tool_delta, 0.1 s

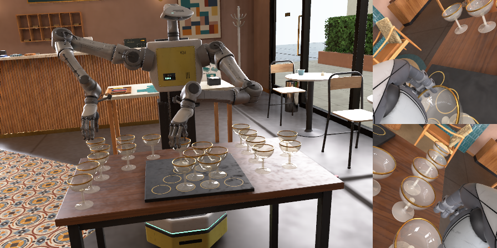R -484 463 1554, 0 100 0, -4 0 -100, 103, tips 9 -9 133, 25 110 136, 7 111 135, -12 111 131. L -58 463 1355, 0 100 0, 47 0 88, 81, tips 11 -4 134, 25 -100 136, 7 -102 135, -11 -99 131. Base. Camera 609, -2 27 96, 100 6 0

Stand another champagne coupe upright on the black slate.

R499499514500500500501t500501500i500501500m500500500 L500500509500498500485t497473498i499509500m500513499r500505500 B500500500
